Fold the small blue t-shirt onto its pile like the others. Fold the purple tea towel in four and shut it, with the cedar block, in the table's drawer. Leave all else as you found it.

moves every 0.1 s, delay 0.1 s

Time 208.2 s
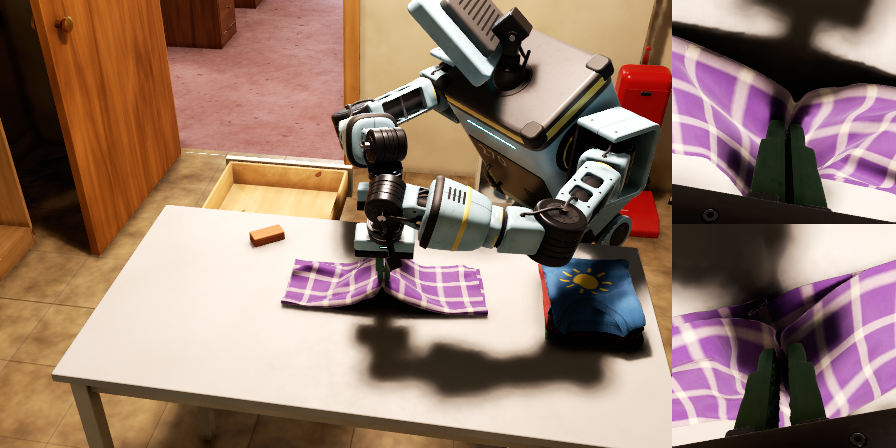C534 R523726570498597478600500492009e508698654 L521726542502597523400500508002e596686525

R500500500
hold
hold
R500515501 L500515499500499500500
R500529501 L500529500e505510497
R500536500 L500536499
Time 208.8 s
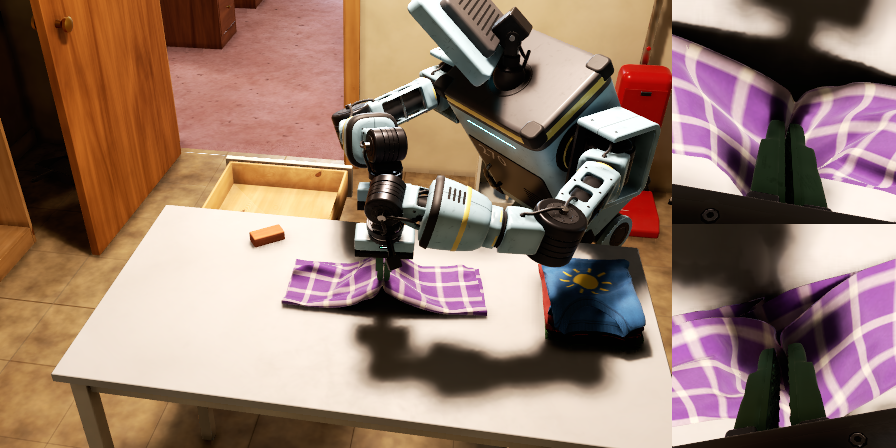C534 R523728570498597478600500492009e509698654 L521728542502597523400500508002e596687525

R500532500500500500521e500515504 L500531499499500501528
R500521501 L501520500
L501507500500500500500
hold
R500501500500500500530 L500501500500500500530
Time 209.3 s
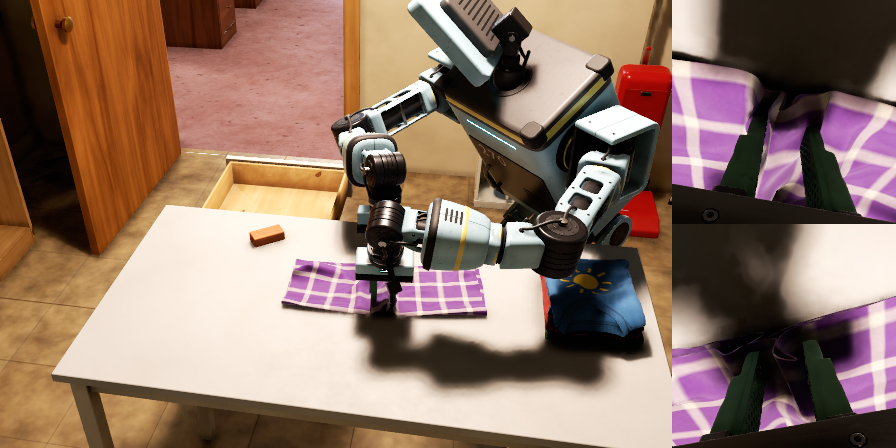C534 R524741570498598478600500492030e508705656 L521741542502597522400500507030e597692524

hold
hold
hold
hold
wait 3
R500487500500500500497 L499487501500500500495
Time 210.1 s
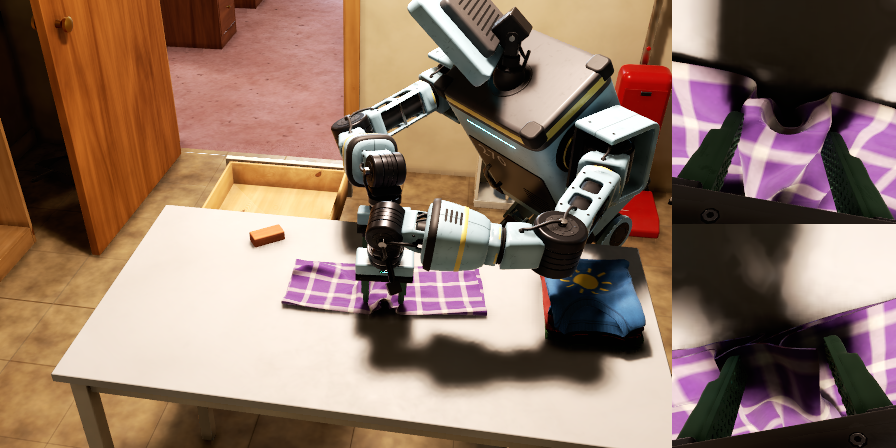C534 R524741570498598478600500492060e508705656 L521741542502597522400500507060e597692524

R500474500500500500493 L499475501500500500490
R500469500 L500469501
R500470500 L501470500
R500471500500500500500 L500471500500501499500
R500472499 L499472501
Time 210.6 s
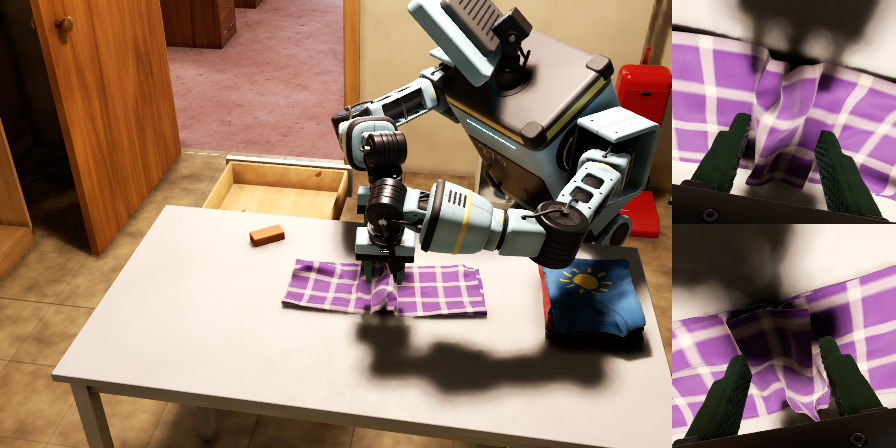C534 R523727570498597478600500492053e508699654 L521727542502597522400500507050e596687524

R500483500 L500482501
R501494500500500500497
hold
hold
hold
hold
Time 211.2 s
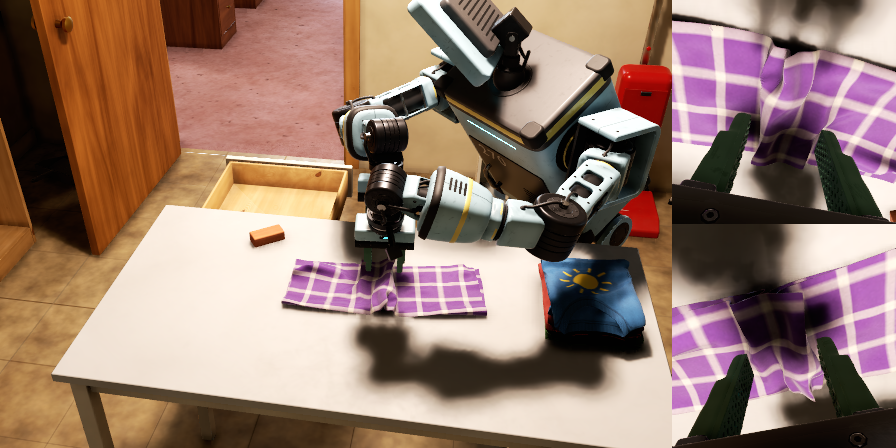C534 R524721570498597478600500492050e509695653 L521721543502597522400501508050e595684526

B497501505
B487504518
B474507536
B463509551
B459510556
